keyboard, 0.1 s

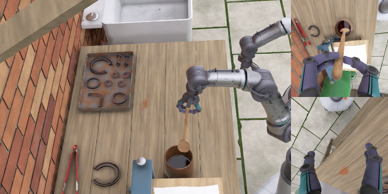R 268 1489 1335, 0 100 0, -74 0 -68, 83, tips 0 -50 96, 8 49 97, -8 49 97. L 10 1267 989, -21 98 1, 93 21 -29, 5, tips 0 10 84, 8 -5 84, -8 -8 86. Camera 1680, -8 76 64, 99 10 0

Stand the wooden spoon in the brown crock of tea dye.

L> d1 f13 s1 k1 j1 x5
